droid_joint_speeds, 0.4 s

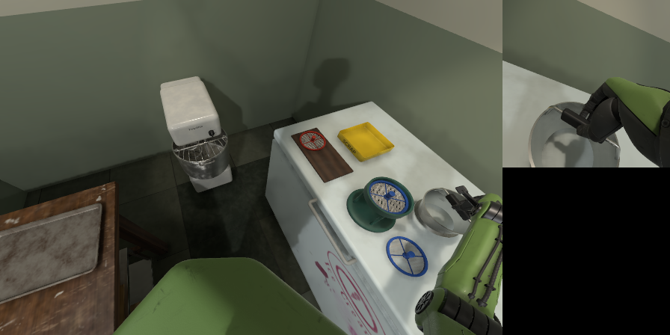R joints 38 18 58 -46 35, 727 -363 148, 33 6 -94, 78 -58 23, 11, tips 15 32 125, 21 59 126, 4 57 125, -13 53 122. Torso joints 856. Base. Camera 108 43 735, 45 34 -83, 60 -80 0

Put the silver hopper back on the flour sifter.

[0.00, 0.00, 0.15, -0.19, 0.06, 1.00, 0.000, 0.000, 0.000, 0.000, 0.000, 0.000, 0.000, 0.000, 0.000, 0.000, 0.000, 0.000, 0.000, 0.000, 0.000, 0.000]
